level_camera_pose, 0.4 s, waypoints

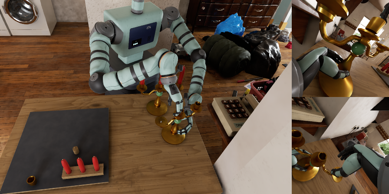R 156 570 511, 0 100 0, 40 0 -92, 41, tips 12 13 104, 18 66 105, 3 66 105. L 204 737 533, -85 26 -47, -48 -1 88, 31, tips 13 -16 105, 18 -59 105, 3 -60 106. Base. Camera 790, 5 71 71, 100 -7 0
R539643378500600500540500408041t500500500i500500500m500500500 L551684383415526453452499588031t500500500i500500500m500500500 B500500500

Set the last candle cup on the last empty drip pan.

R506645363500600500520500402041m500499500 L551685383416526453452499588016t497480496i500510497m500509497
